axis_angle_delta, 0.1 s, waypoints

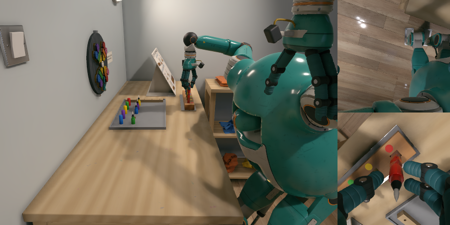R 168 -519 130, -1 0 -100, 81 59 -1, 23, tips 0 -20 145, 12 19 146, -12 20 146. L 242 285 309, 0 0 -100, 0 -100 0, 126, tips 0 75 145, 12 -74 147, -12 -74 147. Base. Camera 580 645 441, -23 -91 -35, -97 25 0

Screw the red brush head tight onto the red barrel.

right position: 0.1 -0.1 0.0; rotation: 0.01 0.02 1.00 26.0; gripper: 2.3; thumb: 0.0 0.1 0.0; index: 0.0 0.1 0.0; middle: 0.0 0.1 0.0
left position: 0.0 0.0 0.0; rotation: -0.35 0.79 0.49 0.1
base: 0.0 0.0 0.0
